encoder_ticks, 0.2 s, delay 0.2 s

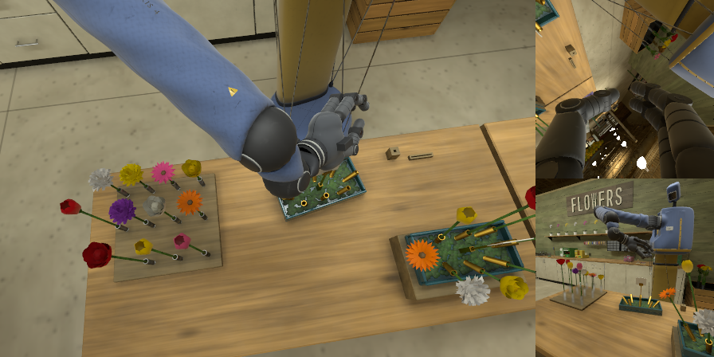R joints 101 62 -121 103 -44 64 -12, 605 -265 1168, -43 81 -40, -69 -2 72, 17, tips 0 -20 176, 15 19 178, -15 19 178. Torso joints 887. Base. Camera 869 -557 1711, -33 11 -94, 33 95 -1
3195,2758,666,3224,1552,2772,1912,17,0,-20,176,15,19,178,-15,19,178,887,0,0,2048

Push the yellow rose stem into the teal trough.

3034,2809,742,3213,1764,2847,2085,17,0,-20,176,15,19,178,-15,19,178,889,0,0,2048
